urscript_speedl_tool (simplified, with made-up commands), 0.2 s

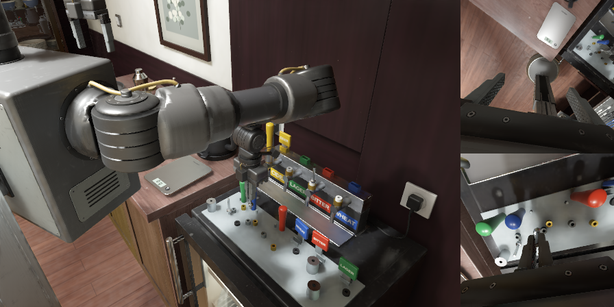R 36 657 807, 0 100 1, 60 0 -80, 6. L -386 207 933, 0 100 0, 87 0 -50, 110. Base. Camera 766, -2 53 85, 100 4 0

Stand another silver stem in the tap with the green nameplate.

right: speedl(in_tool([0.134, 0.011, -0.215, 0.00, 0.00, 0.00]), a=5)
right: rq_move(255)
left: speedl(in_tool([0.000, 0.000, 0.000, 0.00, 0.00, 0.00]), a=5)
left: rq_move(0)
set_base([0.000, 0.000, 0.00])
